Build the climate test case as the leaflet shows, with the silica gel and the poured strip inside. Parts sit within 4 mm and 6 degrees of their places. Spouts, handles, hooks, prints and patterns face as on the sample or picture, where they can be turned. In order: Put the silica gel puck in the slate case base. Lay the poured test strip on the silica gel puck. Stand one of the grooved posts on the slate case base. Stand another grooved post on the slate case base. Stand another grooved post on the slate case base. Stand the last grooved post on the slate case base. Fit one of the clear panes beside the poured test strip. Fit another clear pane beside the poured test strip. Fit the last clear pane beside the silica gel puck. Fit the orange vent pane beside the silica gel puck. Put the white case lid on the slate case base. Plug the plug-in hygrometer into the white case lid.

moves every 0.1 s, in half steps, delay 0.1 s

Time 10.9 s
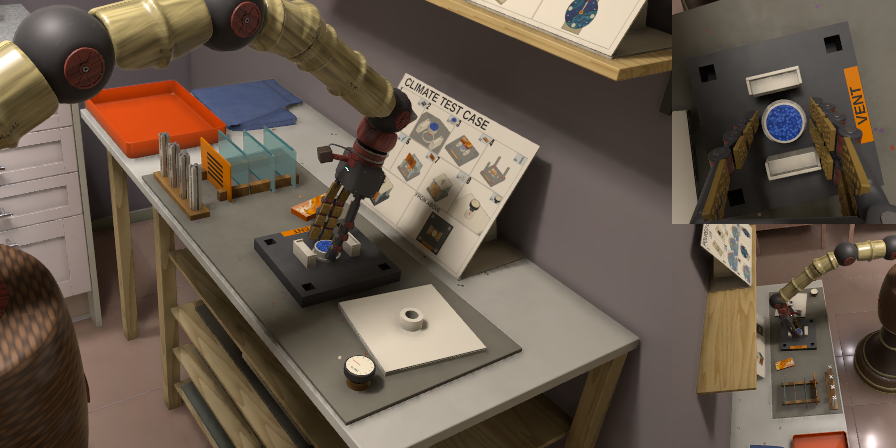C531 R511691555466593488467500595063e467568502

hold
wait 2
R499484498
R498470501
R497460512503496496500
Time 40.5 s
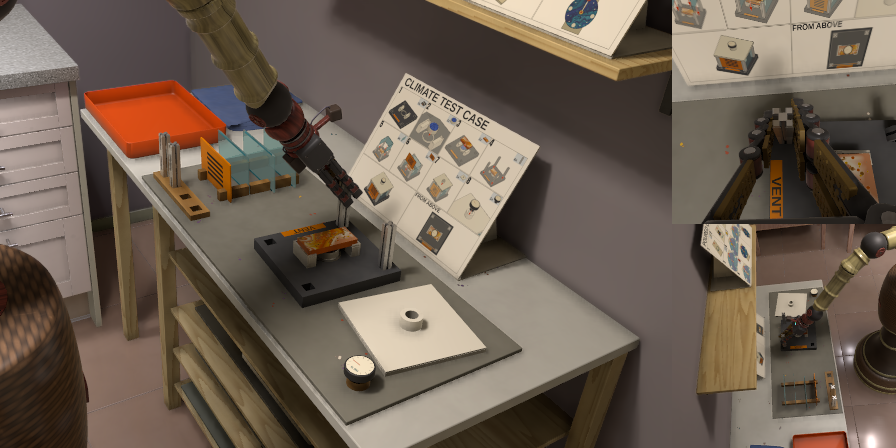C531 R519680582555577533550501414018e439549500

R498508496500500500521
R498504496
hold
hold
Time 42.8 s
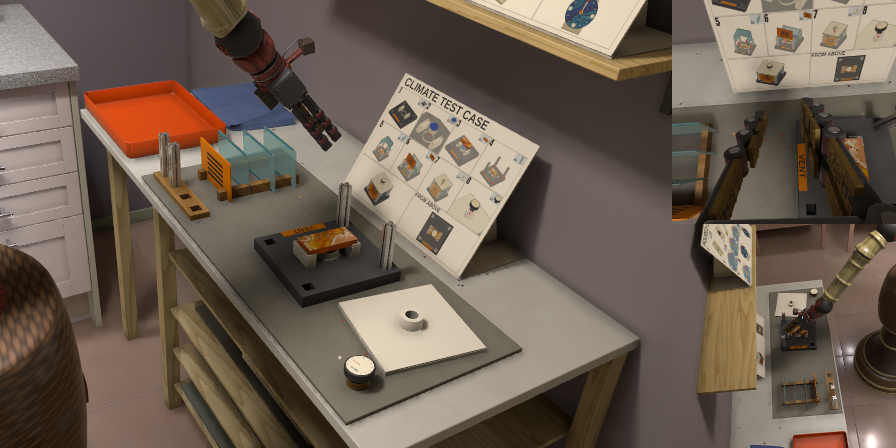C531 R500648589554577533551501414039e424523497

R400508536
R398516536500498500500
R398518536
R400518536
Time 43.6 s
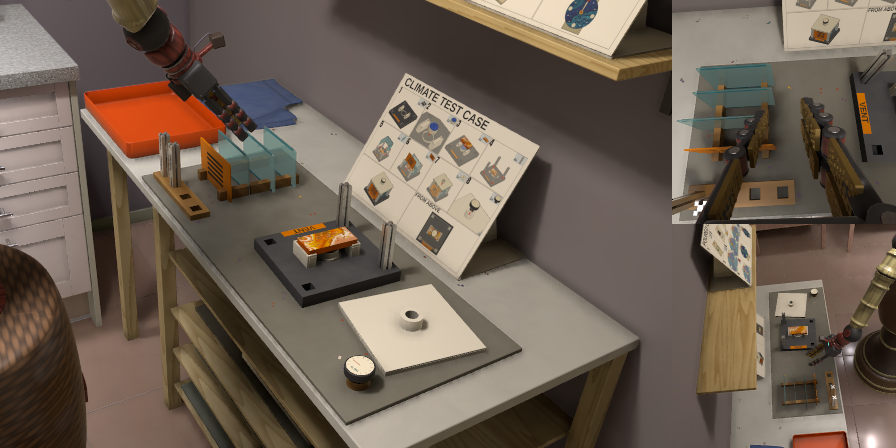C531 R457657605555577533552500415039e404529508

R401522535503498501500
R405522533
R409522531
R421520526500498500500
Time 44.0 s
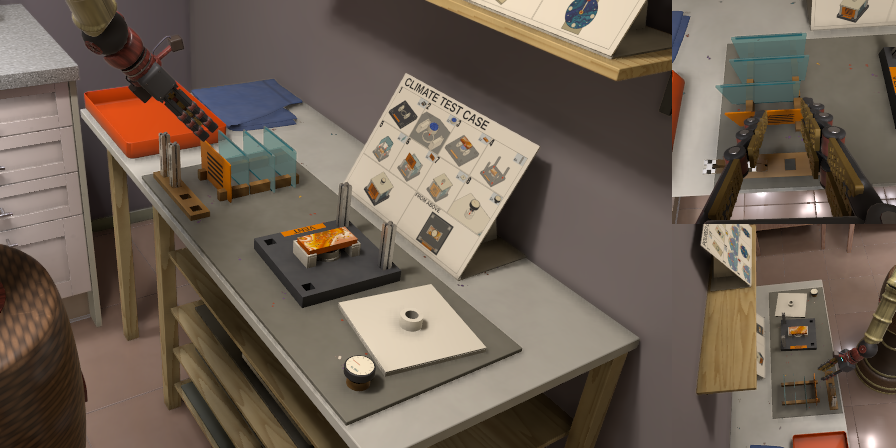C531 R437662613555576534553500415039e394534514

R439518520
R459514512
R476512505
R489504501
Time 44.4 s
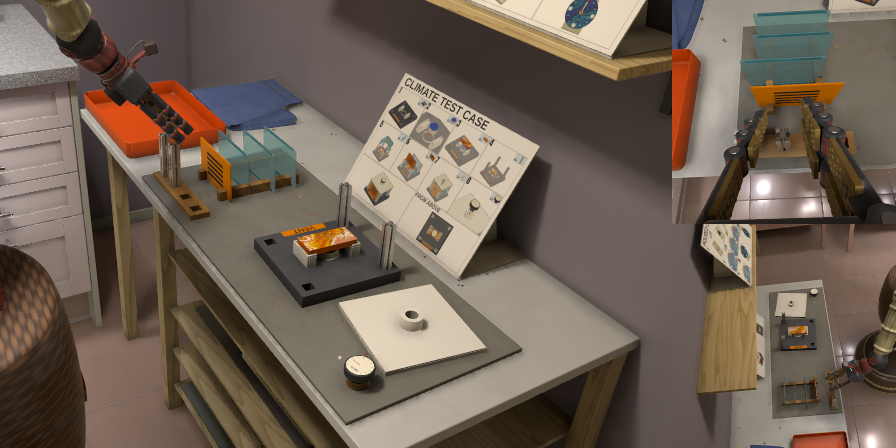C531 R427666617555576534553500415039e389538517

hold
R499496498
hold
R501498497
R500510496
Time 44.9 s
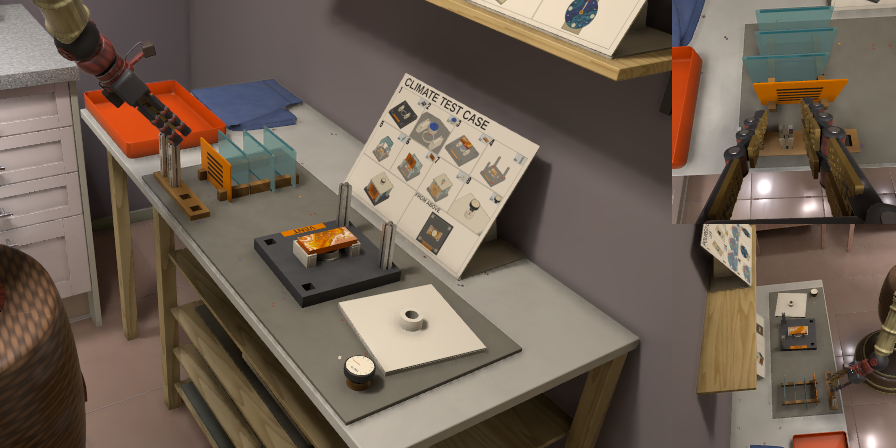C531 R427667617554577535554500416039e389539518

R500528496
R498552496
R498564496
R498558496
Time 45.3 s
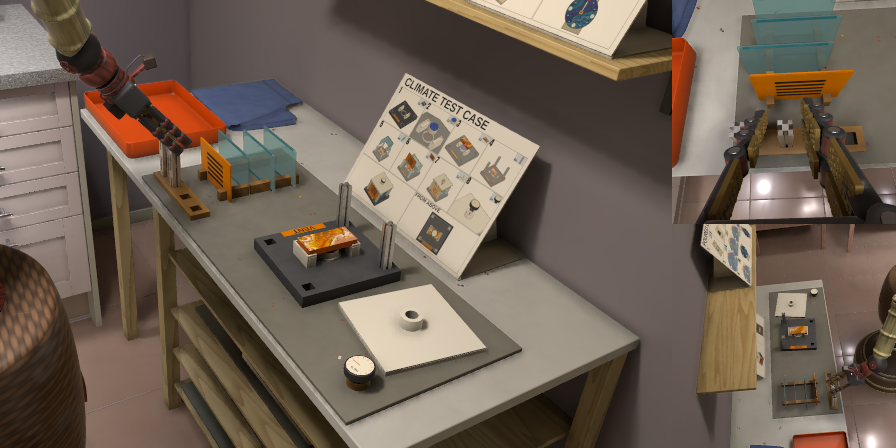C531 R427677617554577534553500415039e389546521

R499538498502500499470
R498518496
hold
hold
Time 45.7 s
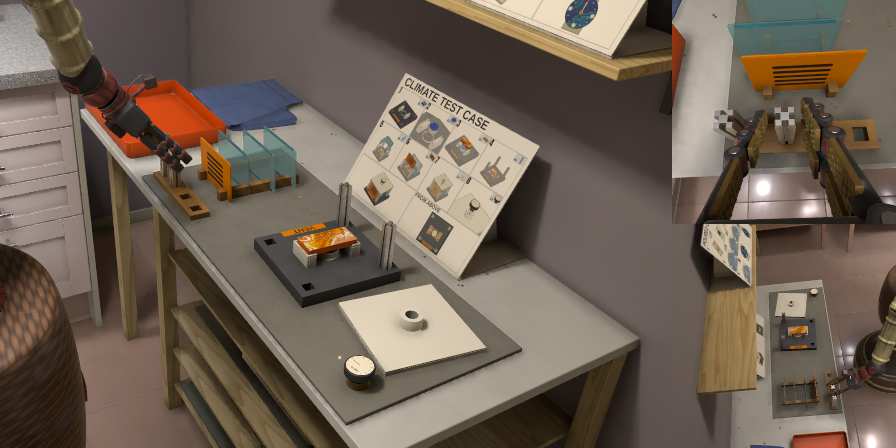C531 R427683617555576535553500415038e388550523

R500496496
hold
hold
hold
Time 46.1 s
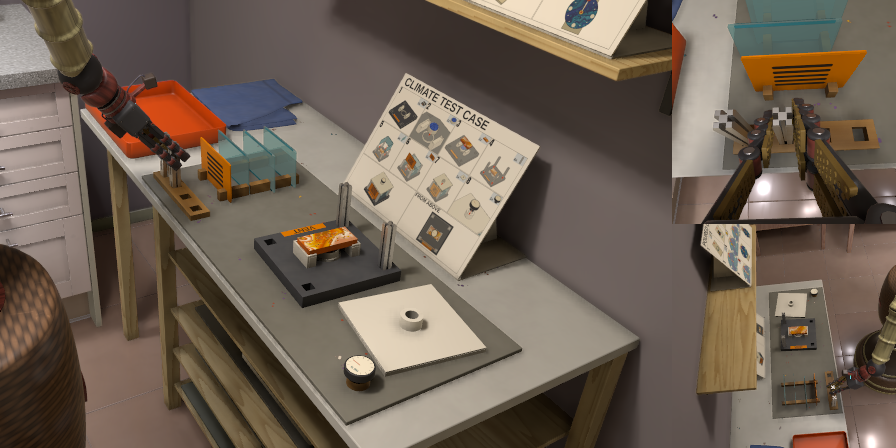C531 R427683617555576535553500415019e389550523

R498478496
R500460496
R507452490
R516458477
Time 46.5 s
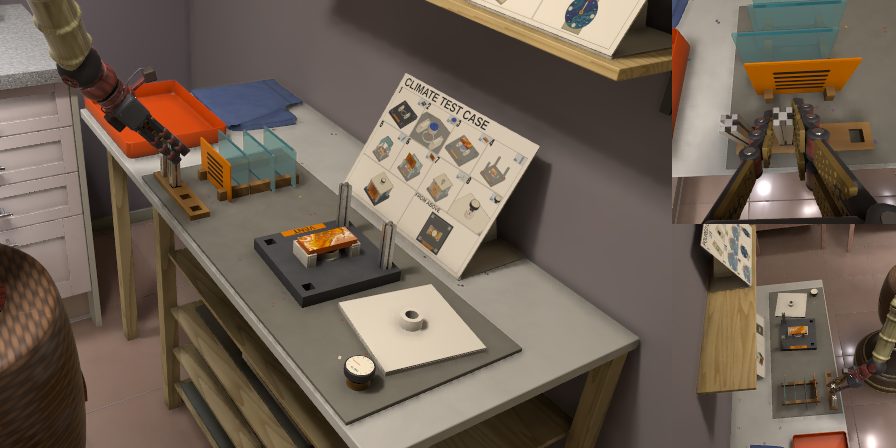C531 R427677616555576535554500416018e389545521

R533466458500502500500
R549472440
R560480426
R566486419500502500500
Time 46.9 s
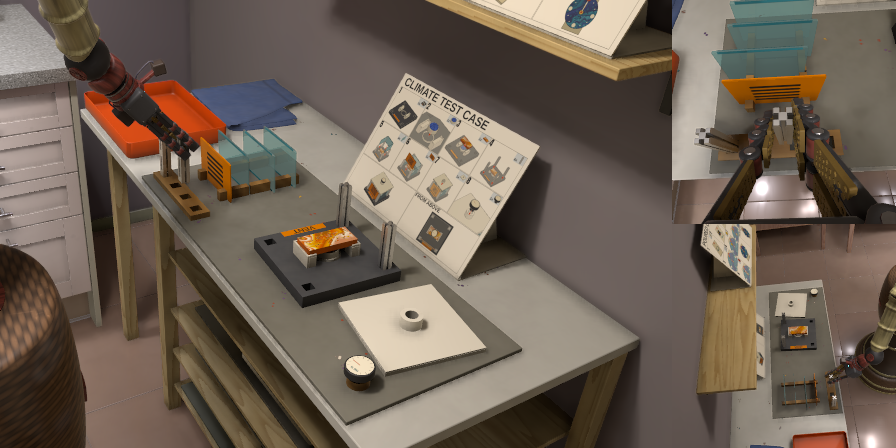C531 R436672605555576535553501415018e394537513

R568488418
R568490418499502498500
R567490416
R567490416499504498500
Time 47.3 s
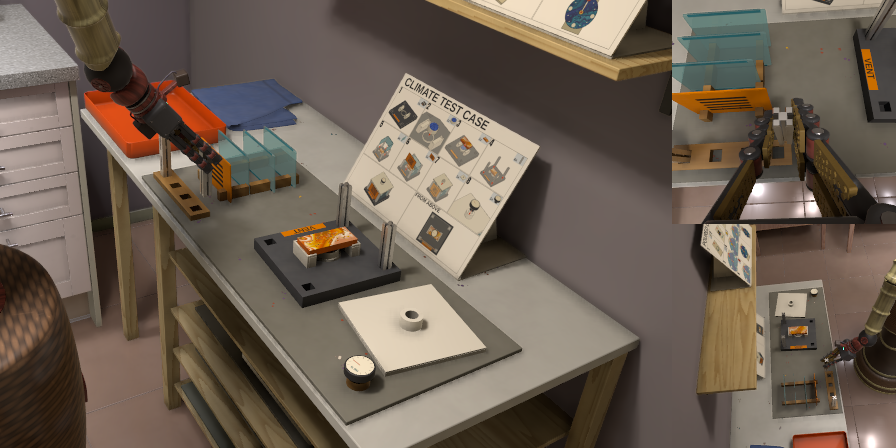C531 R451671588555576534553500415018e402532503

R568488418
R568490418
R567492416500502500500
R568490418
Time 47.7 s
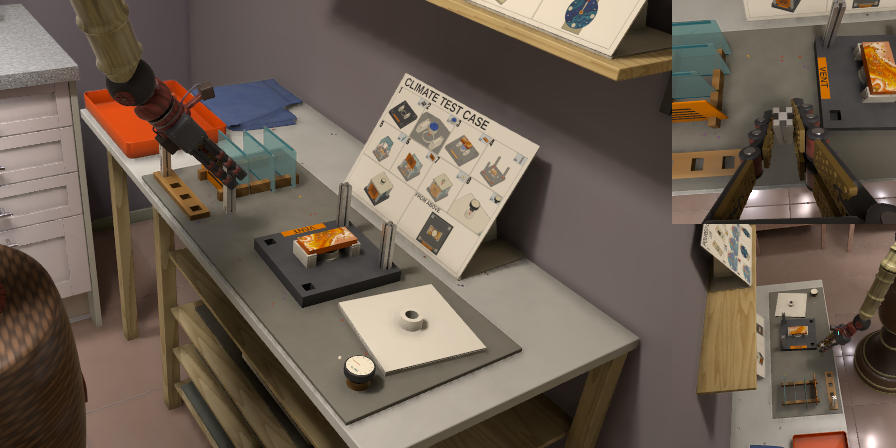C531 R466669571556576534551501414018e409528492

R567492416
R567494416
R568494418500504500500
R568494418
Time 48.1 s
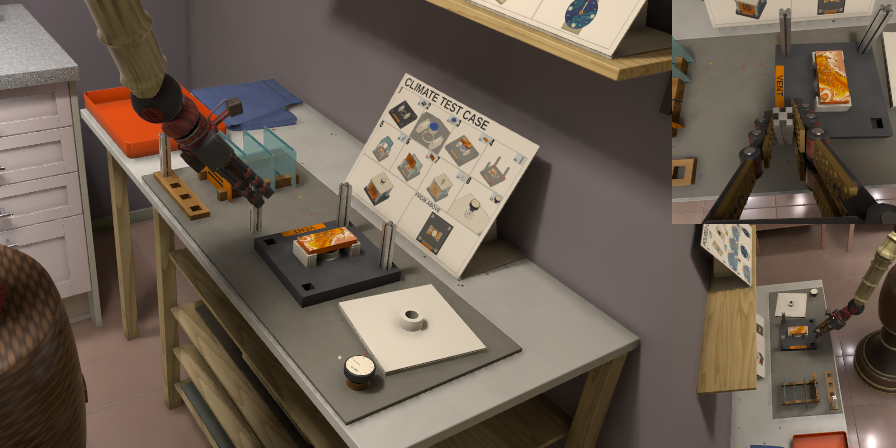C531 R480668554556576533550501414018e415526480

R568498418
R565502417499502498500
R563502422
R558506426e526512470
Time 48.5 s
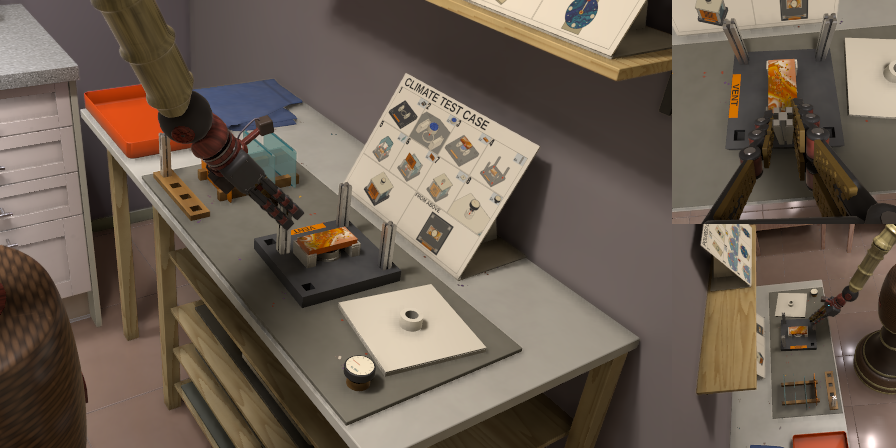C531 R493669539556576533550501413018e418527472

R548512438499502498500
R537518452
R523516469
R512512483
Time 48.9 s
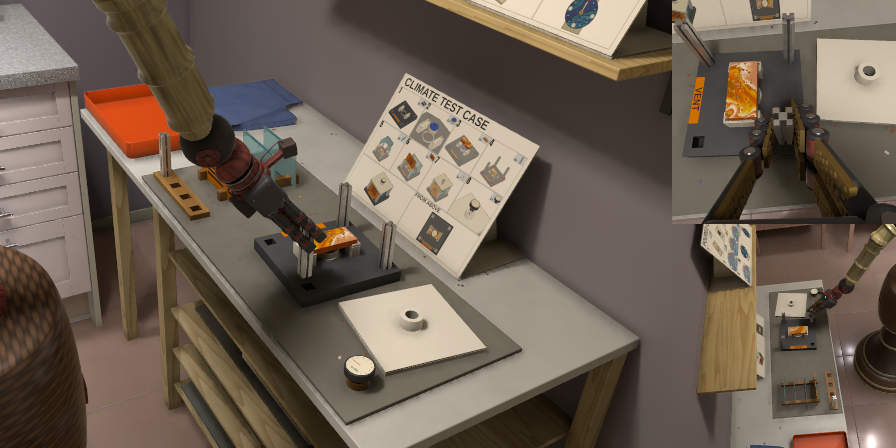C531 R503673527556576532549501413018e423532464

R503508492
hold
R500496496
hold
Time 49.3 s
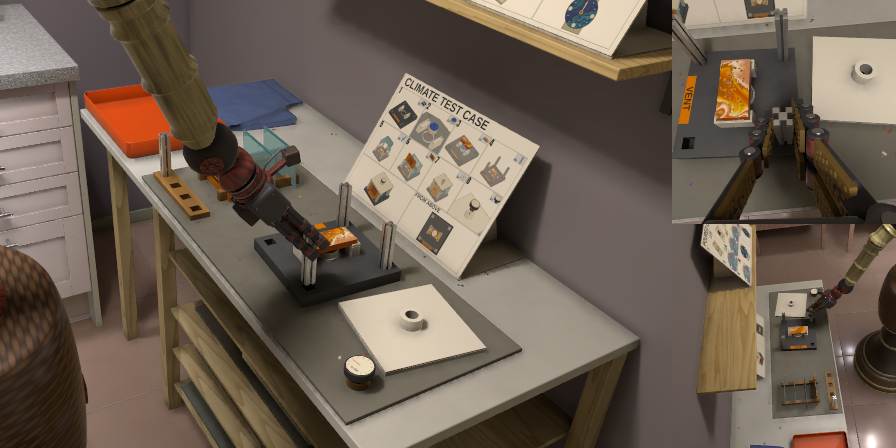C531 R503674527557576532549500413018e423533464

hold
R501500497500498500500
R503504496500496500500
R500506496
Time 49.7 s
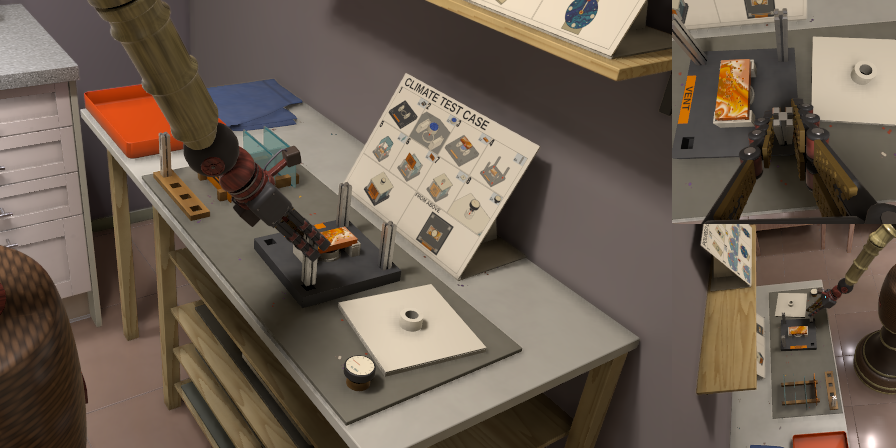C531 R504675526556576533550500413018e423534464

R498508496
R499508498
R499510498
hold
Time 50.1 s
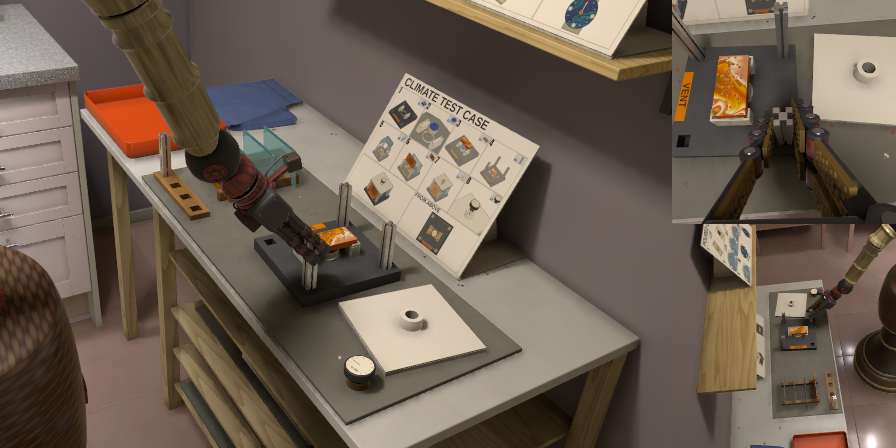C531 R504678526556576533550500414018e424536464

hold
hold
R498496496
hold
R499504498
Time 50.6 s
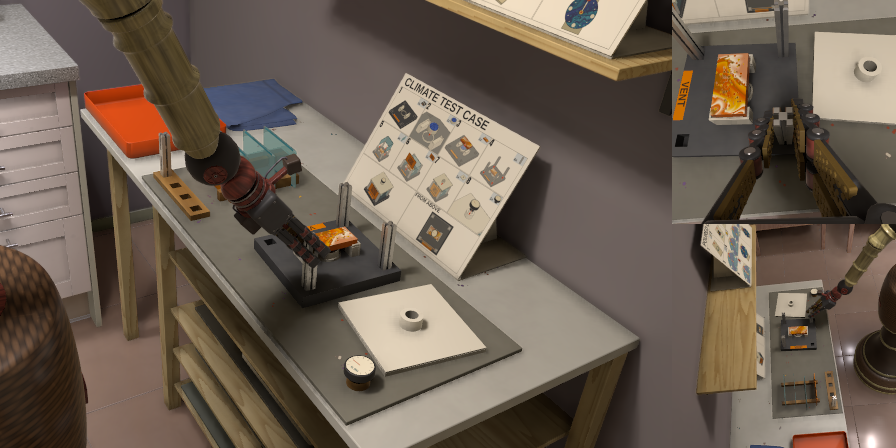C531 R504678526556576533550500414018e424536464

R499512498
R499514498
R498510496502500499521
R498504496
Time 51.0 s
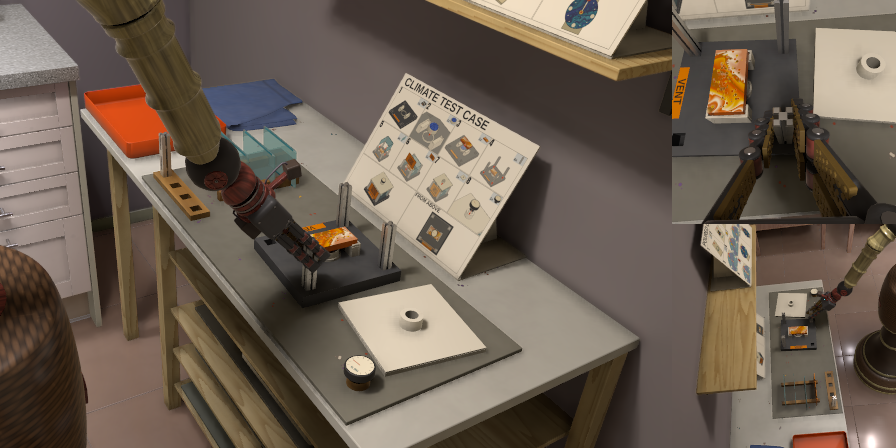C531 R504681526556576533550500414018e425539465

hold
hold
hold
hold
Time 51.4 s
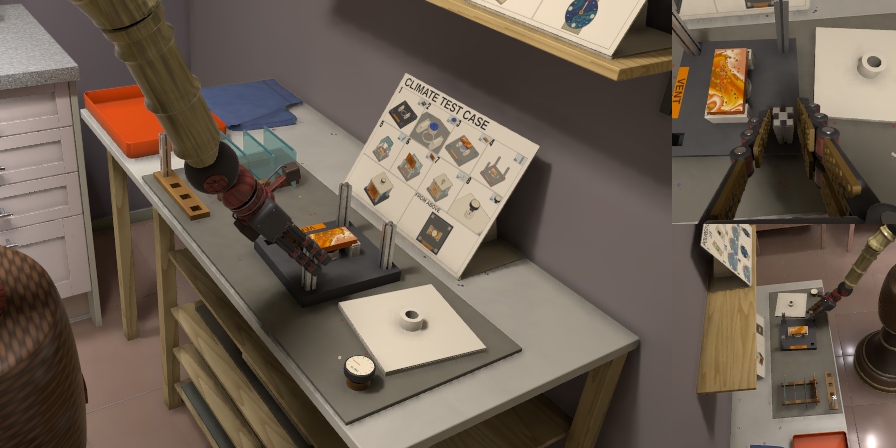C531 R504681526556576533550501414039e424539465

hold
hold
hold
hold
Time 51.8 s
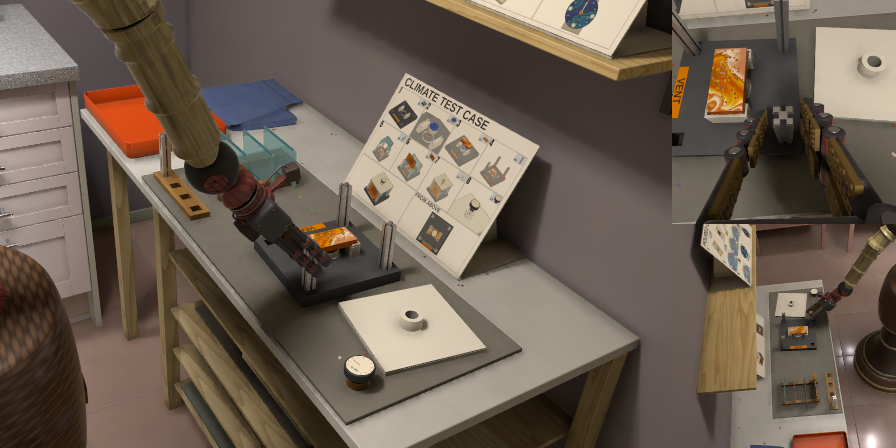C531 R504681526556576533550501414039e424539465

R499478498
R499456498
R498430501500498500500
R493416503499496503500
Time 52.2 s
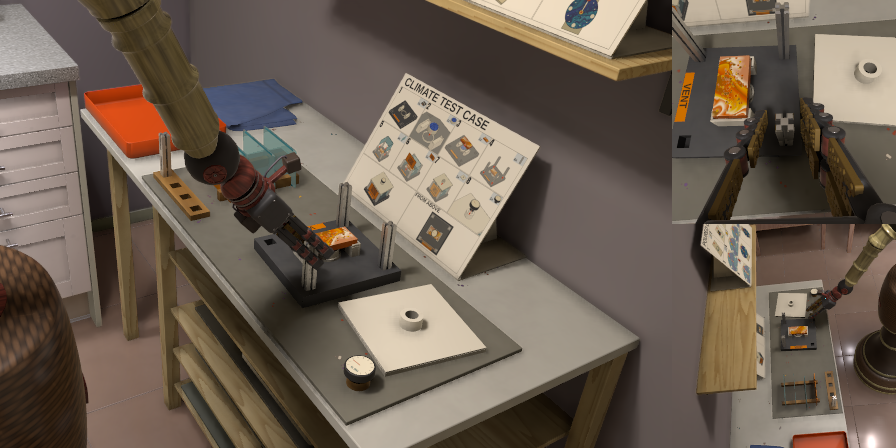C531 R503674527556576534551500414039e422533463

R490400511499494503500
R484392518499492503500
R474394530497486504500
R464404541496480506500
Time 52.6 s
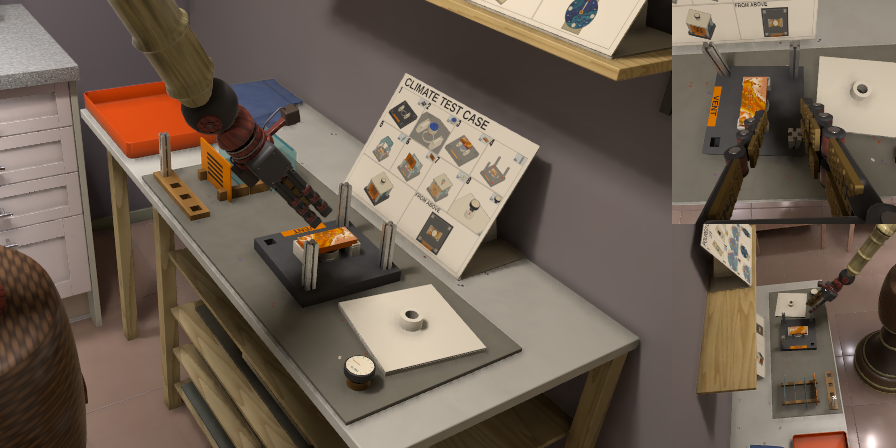C531 R500652531553577536556501417039e417517459

R453424555494474507500
R443444568494468507500
R436470576493464508500
R432488580493462508500
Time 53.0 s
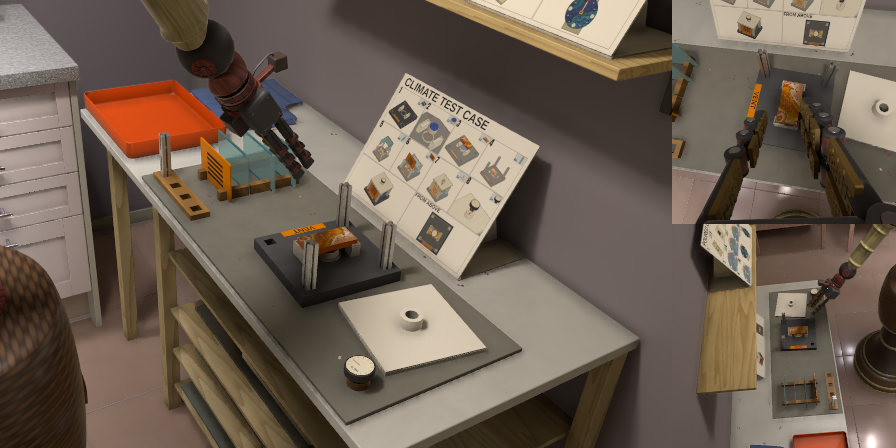C531 R489640545540581543573500431039e416505462

R431504583494462505500
R429512584495462504500
R426518583497460504500
R428520582497460504500
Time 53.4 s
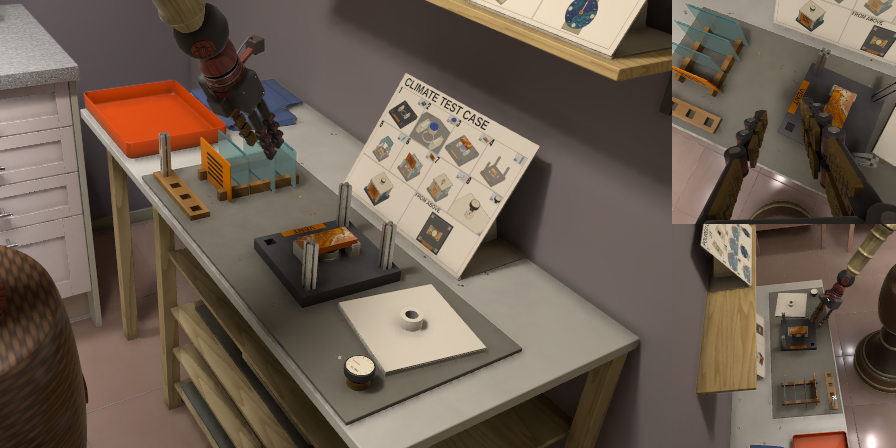C531 R474643563525584548589500454039e416507470

R429520584499460503500
R428522587499460503500
R427522585501460502500
R429522584503460501500
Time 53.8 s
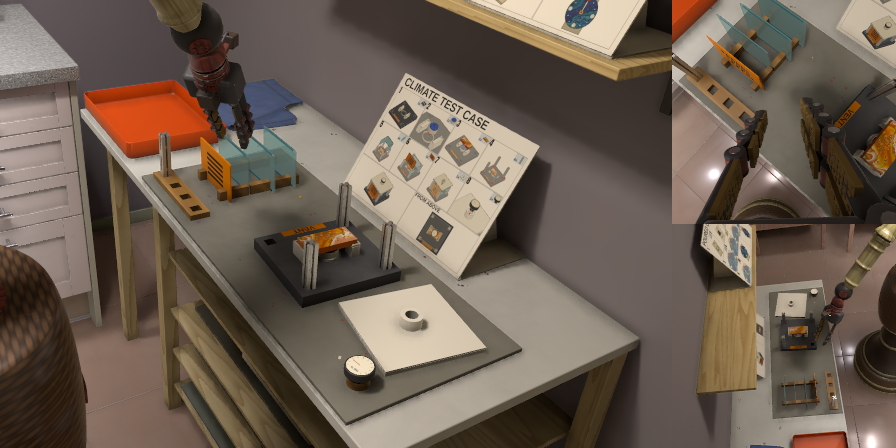C531 R459649581510585551598501480039e416515480

R428522582504460500500
R428522582506460499500
R428522582509460500500
R428522582510462502500
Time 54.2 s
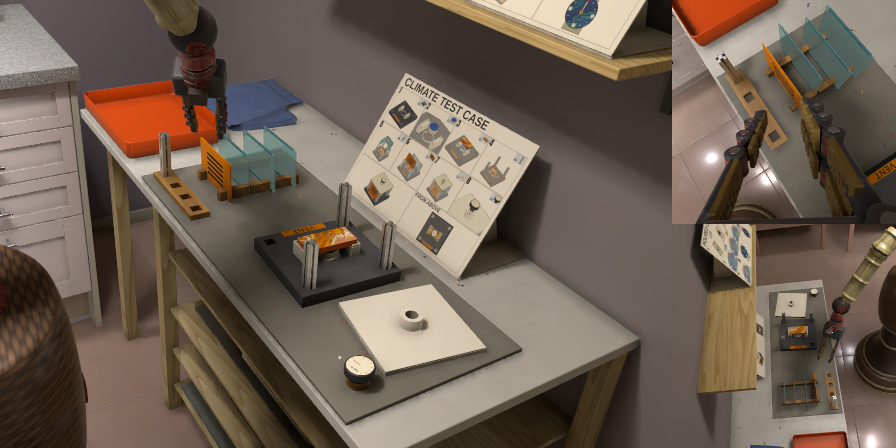C531 R444654599495584555600500509039e415525490

R430524581511462504500
R432526580512462503500
R432526578512462503500
R434524572511466504500
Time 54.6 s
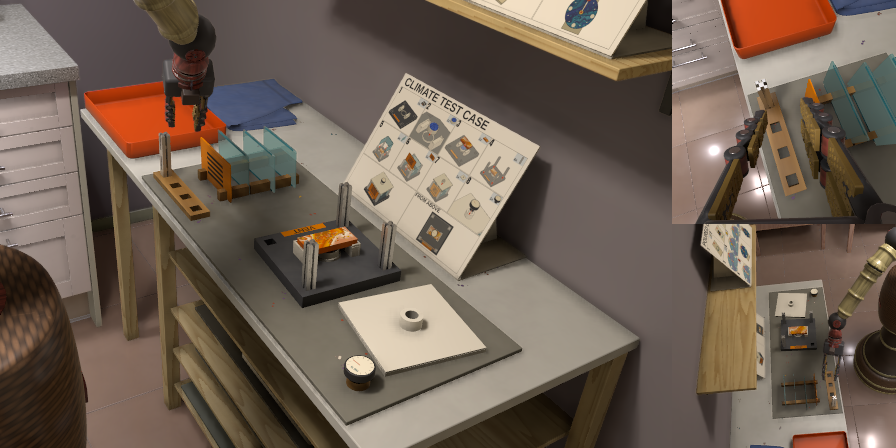C531 R430660617478579557594501535039e416537501

R443524562511470504500
R455522550509476505500
R469516532506484504500
R480512518505490502500
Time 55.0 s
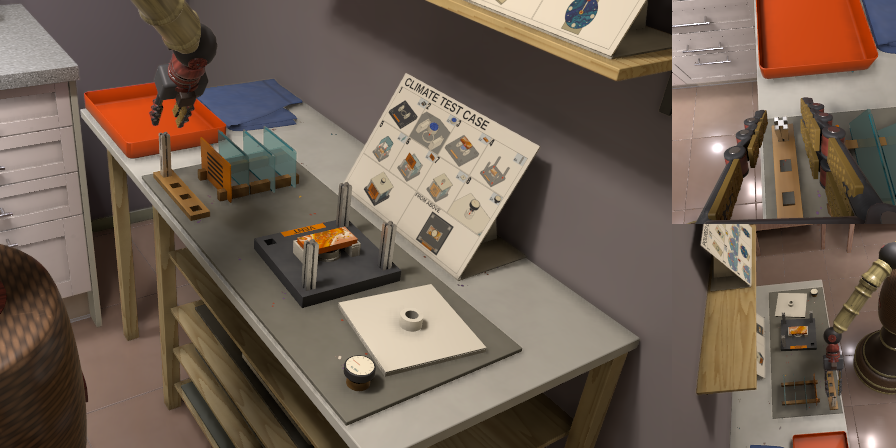C531 R420665628466576555586501551039e416548510

hold
R496500497
hold
R499498498
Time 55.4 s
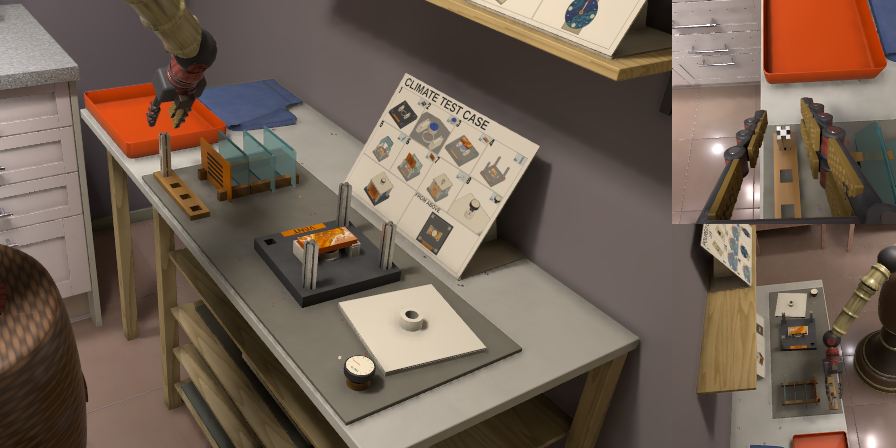C531 R419666629465575556585500553039e416549510

R499500498
R498512496500498500500
R496528495
R496550495499498503500
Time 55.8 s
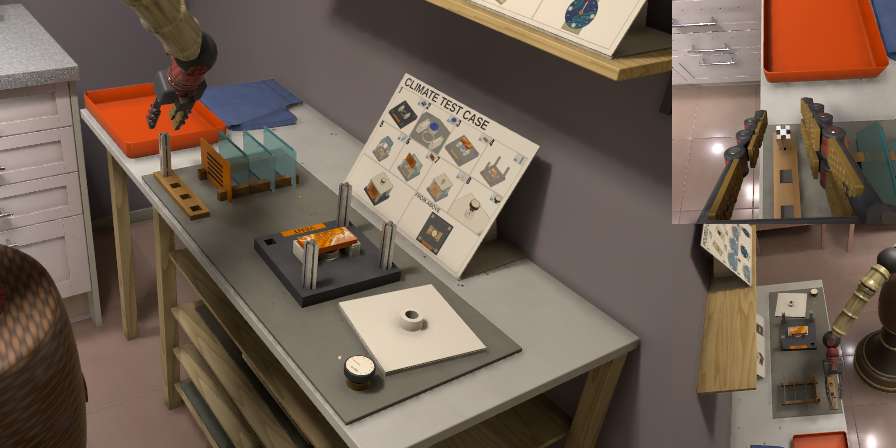C531 R419670629464575555584501554039e416552511

R497562495
R500558496500500500500
R500540496502502499471
R498516496
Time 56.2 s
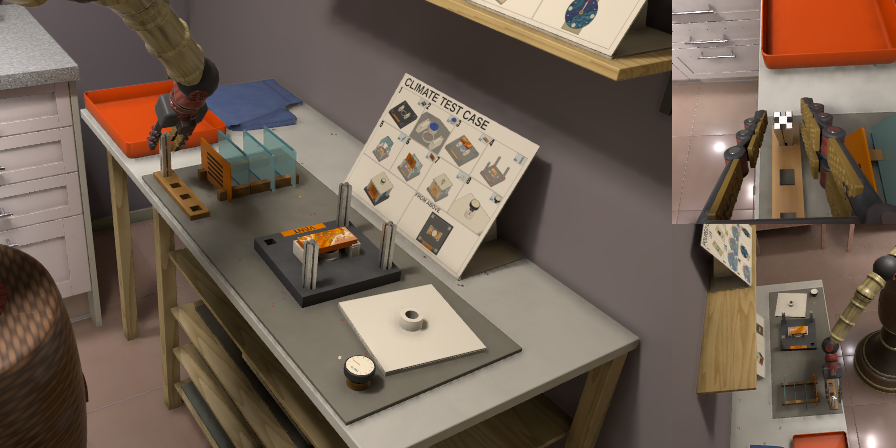C531 R419682629463575555584502554039e418560515

R498504496
hold
hold
hold
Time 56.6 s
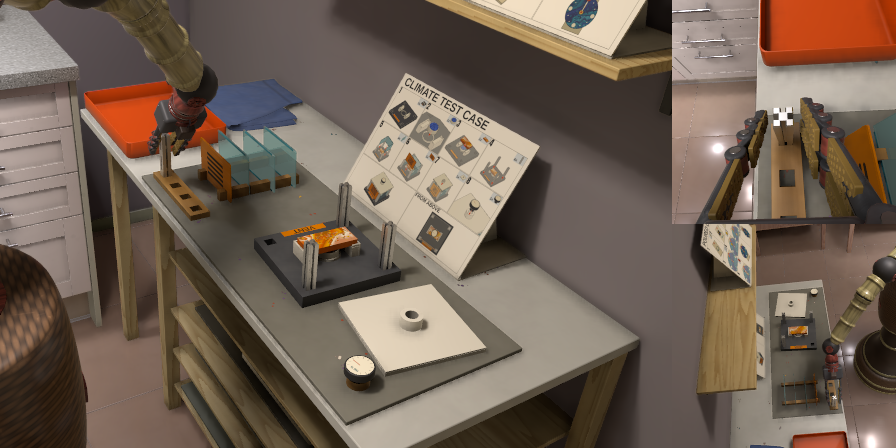C531 R419683629464575555584501554032e418561515

hold
hold
hold
R498478496
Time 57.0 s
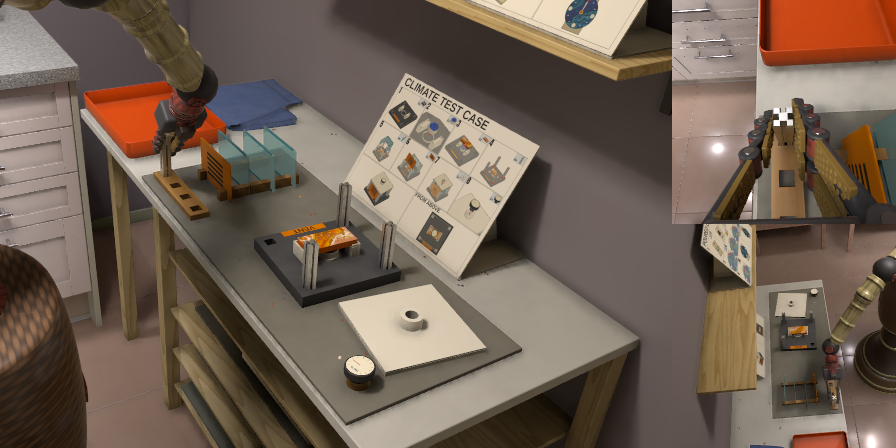C531 R419683629464575555584501554018e418561515

R499462494
R508448488
R516450477
R535450462
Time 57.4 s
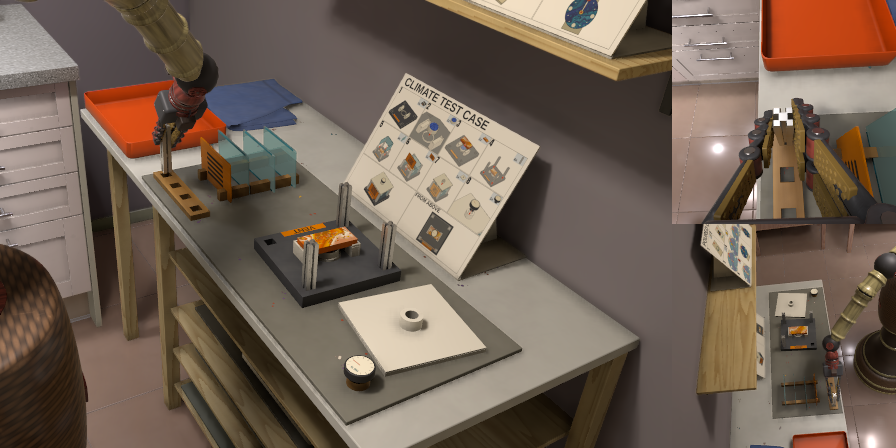C531 R421675627464575556585501553018e418554511

R552456445
R564466433
R567472427498502501500
R570480423
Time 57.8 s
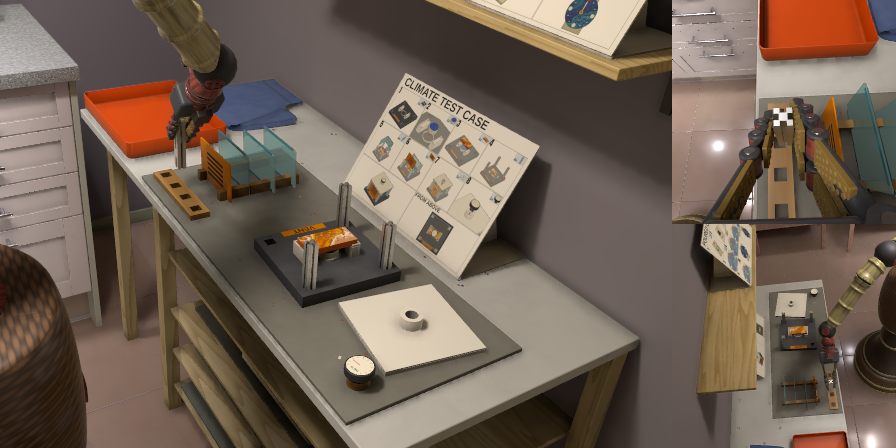C531 R433668614464575556585501553018e423546503

R570484423500502500500
R570488423
R572490422
R573492424498502501500
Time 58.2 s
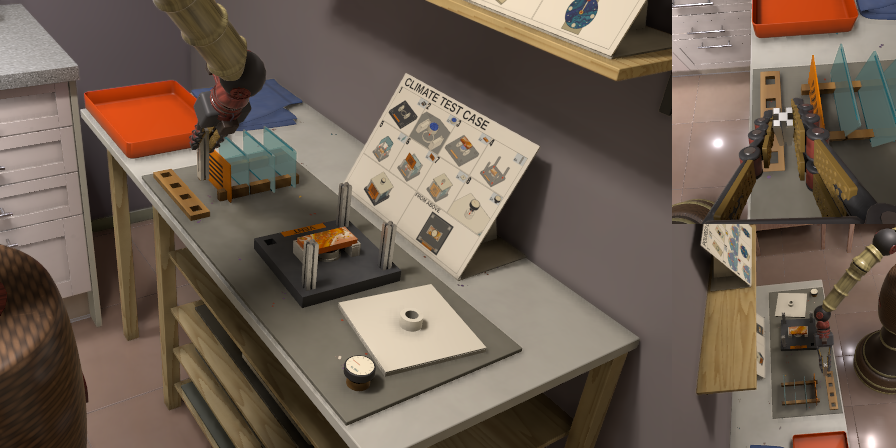C531 R448665598465575557586501552018e430542494

R573494424
R572496422499502498500
R572500422
R572502422500502500500
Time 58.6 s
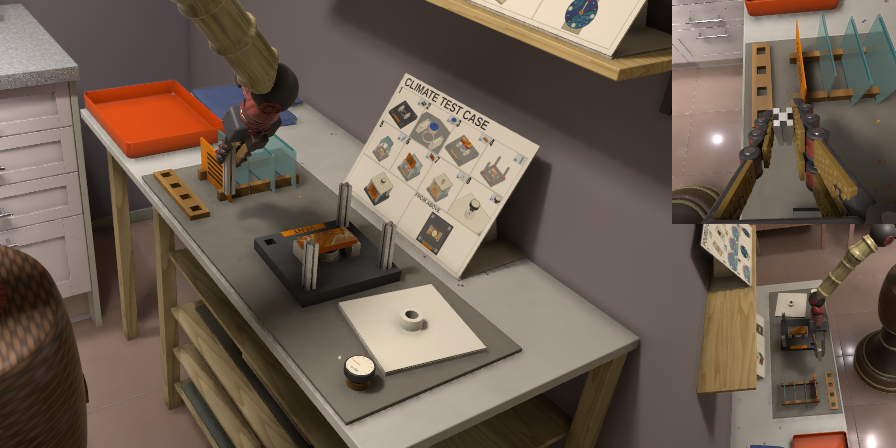C531 R462665585466575557586501551018e435540487

R571506425
R566512428500502500500
R560518435
R548524447
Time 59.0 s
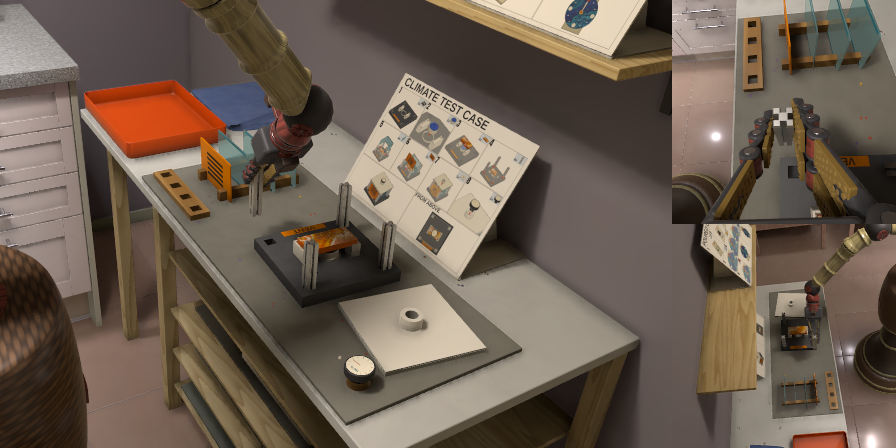C531 R478668568466574558587501549018e445541479

R535528462
R519526478
R508518489499502498500
R500508496
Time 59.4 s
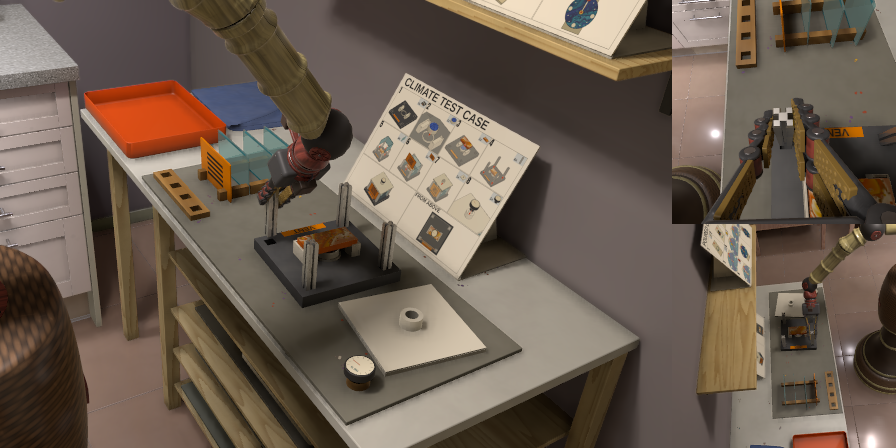C531 R483674563466575557587501549018e449545478

Re493528494
R498496496
Re498524496
hold
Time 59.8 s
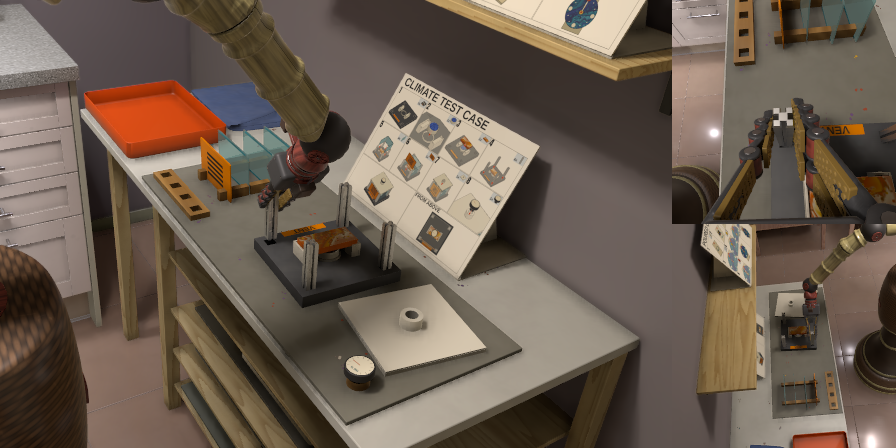C531 R483675562467575557587501549018e448547477

hold
R498500496
R498506496
R498508496
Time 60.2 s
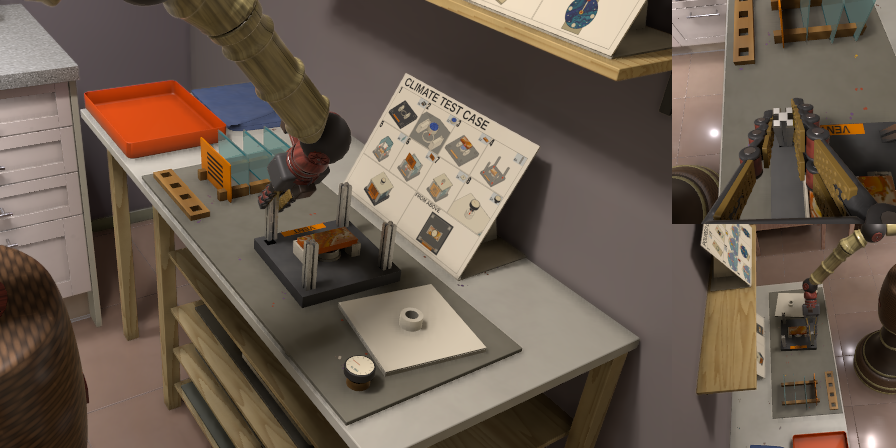C531 R483675562467575557587501549018e448548477

R499508498
R499506498
R498506496
hold
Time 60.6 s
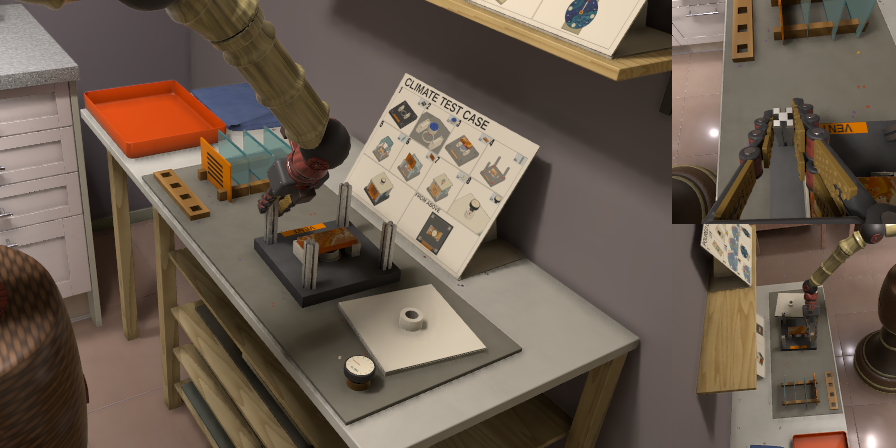C531 R483678562467575557587501549018e449549477

hold
R499496498
hold
R499498498
R501504497
R498510496
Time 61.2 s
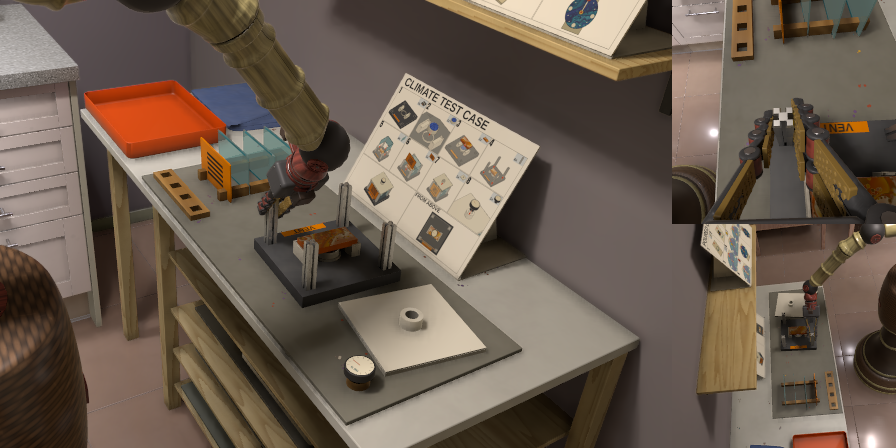C531 R483678562467575557587501549018e449550478

R498512496
R499510498500498500521
hold
hold
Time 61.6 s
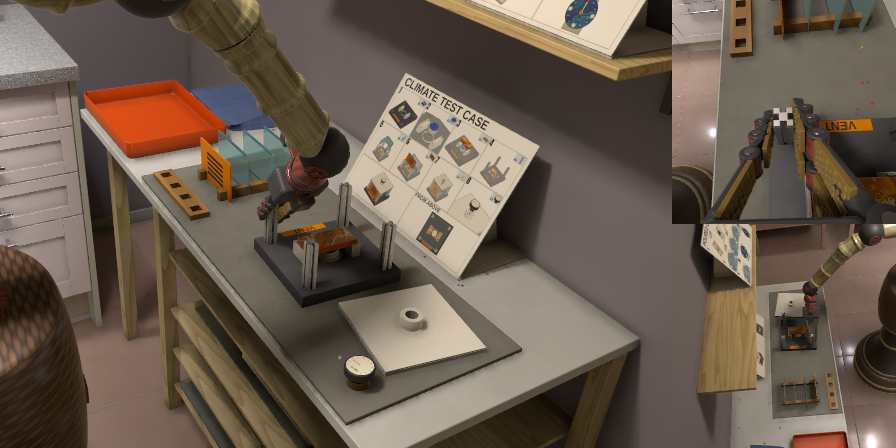C531 R483681562466575557587501550018e450552478

R498498496
Re497512499
hold
hold
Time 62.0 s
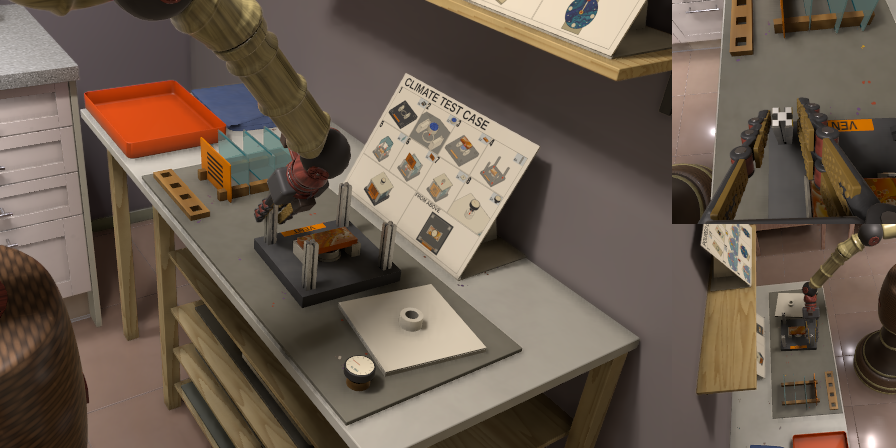C531 R483682562466575557587502550039e449552478

hold
hold
hold
hold
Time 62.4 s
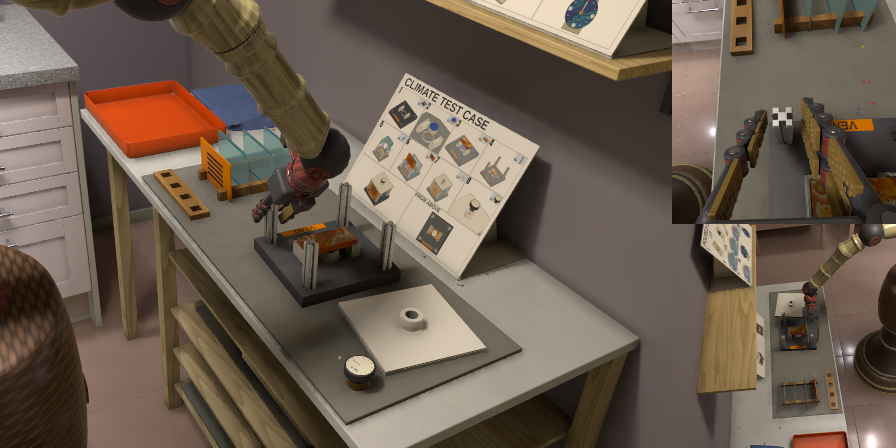C531 R483682562466575557587501550039e449552478

hold
hold
hold
R499480498
R498462501
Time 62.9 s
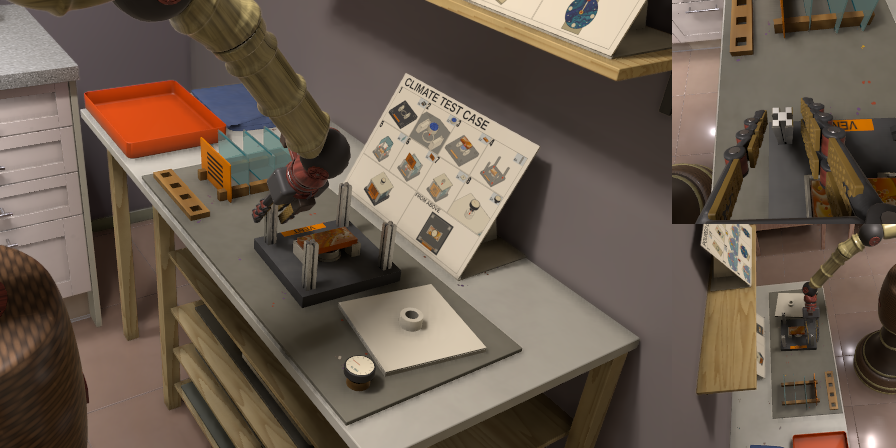C531 R483681562466575557587502550039e449552478

R498434510
R495418522500500500484
R492416544
R487430561
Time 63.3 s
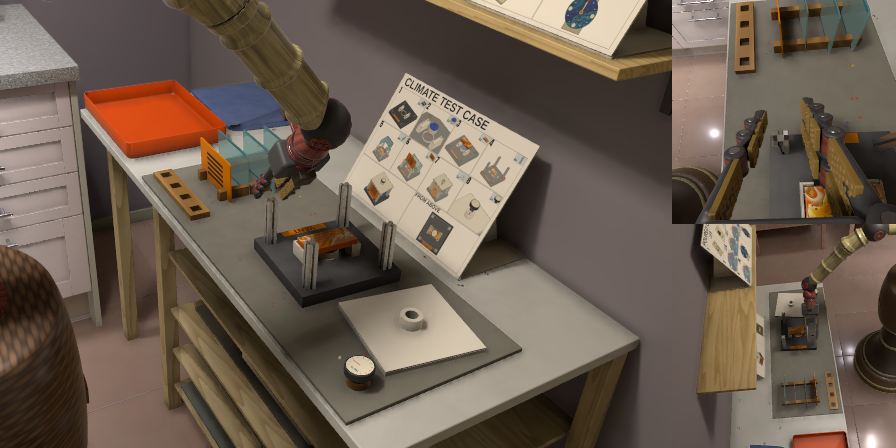C531 R482666568467575557587501549039e445543478

R485448582501498502500
R484464598503498501500
R483482605503498501500
R482494608
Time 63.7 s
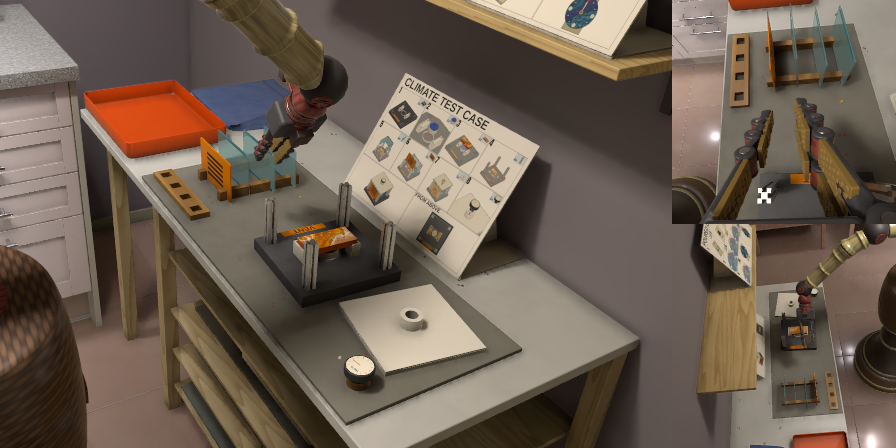C531 R479659588465575556586502551023e444544487

R479506607503498501500
R479512607
R481516606504498498500
R483516605
